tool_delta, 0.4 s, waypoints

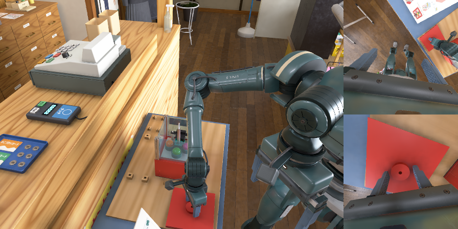R 81 839 547, 0 100 0, -34 0 94, 58. L 205 428 296, 0 100 0, -42 0 91, 110. Base. Camera 876, 0 61 79, 100 -1 0

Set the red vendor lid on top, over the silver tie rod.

R501500504500500500460 L500500500 B500500500
